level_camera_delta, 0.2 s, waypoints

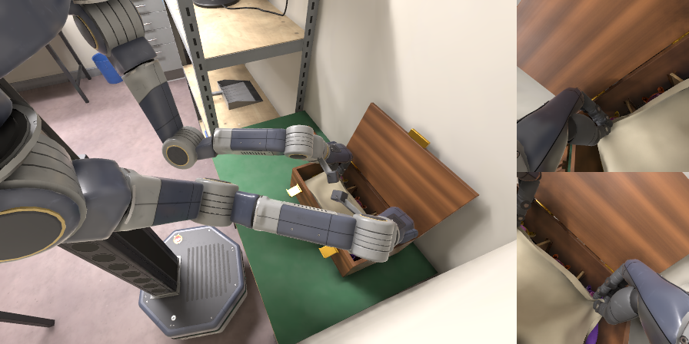R 301 582 251, 14 99 9, 84 -17 52, 0, tips 15 35 124, 22 47 124, 4 44 123, -10 43 56, -22 42 51. L 225 582 440, 15 99 7, -90 17 -40, 0, tips 14 -43 124, 22 -48 125, 7 -53 126, -10 -43 56, -22 -42 51. Base. Camera 656, -2 79 61, 100 3 0

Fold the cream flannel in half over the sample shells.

R499500499501500499500t502520493i498490496m501494496r500500500l500500500 L499500500500500500500t503479490i498509496m499512493r500500500l500500500 B500500500
